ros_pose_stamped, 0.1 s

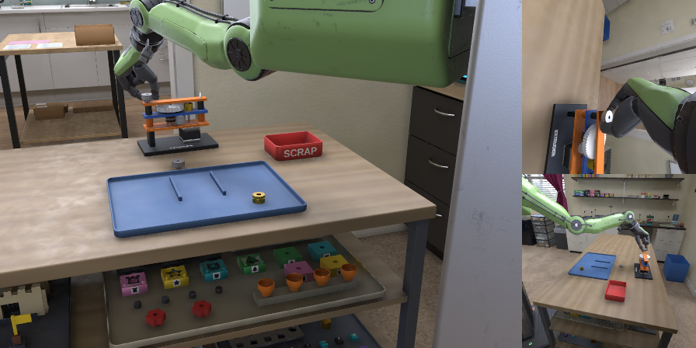R 712 -400 989, 3 -55 -84, 97 23 -11, 11, tips 15 29 124, 15 67 125, 6 45 64, -10 43 57. Base. Camera -135 445 1245, 51 -78 -36, -84 -54 -1
pose: {position: {x: 0.7121, y: -0.3998, z: 0.9886}, orientation: {x: 0.582, y: 0.762, z: -0.216, w: 0.186}}
gripper: {position: 0.0113}
thumb: {thumb_x: 0.0154, thumb_y: 0.0292, thumb_z: 0.1241}
index: {index_x: 0.0148, index_y: 0.0666, index_z: 0.1253}
middle: {middle_x: 0.0064, middle_y: 0.0446, middle_z: 0.0643}
ring: {ring_x: -0.0104, ring_y: 0.0426, ring_z: 0.0572}
base: {forward: 0.0000, left: 0.0000, turn_left: 0.000}

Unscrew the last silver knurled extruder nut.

pose: {position: {x: 0.7106, y: -0.3985, z: 0.9881}, orientation: {x: 0.504, y: 0.783, z: -0.248, w: 0.265}}
gripper: {position: 0.0000}
thumb: {thumb_x: 0.0154, thumb_y: 0.0312, thumb_z: 0.1231}
index: {index_x: 0.0158, index_y: 0.0626, index_z: 0.1243}
middle: {middle_x: 0.0063, middle_y: 0.0448, middle_z: 0.0643}
ring: {ring_x: -0.0104, ring_y: 0.0427, ring_z: 0.0571}
